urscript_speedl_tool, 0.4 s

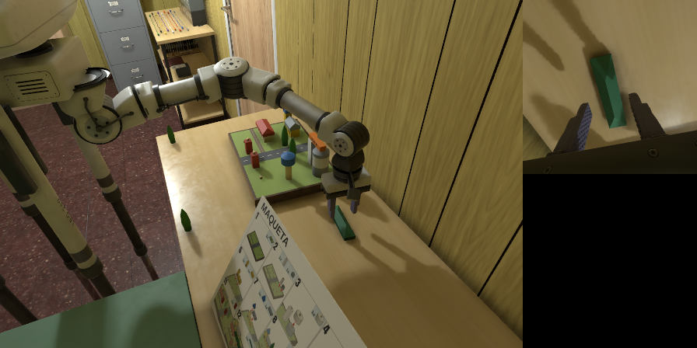R 167 634 623, 0 100 0, -98 0 -20, 50. Base. Camera 686, -5 62 78, 100 8 0

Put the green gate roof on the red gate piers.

speedl(in_tool([0.000, 0.001, 0.034, 0.00, 0.00, 0.01]), a=5)
rq_move(139)
set_base([0.000, 0.000, 0.000])
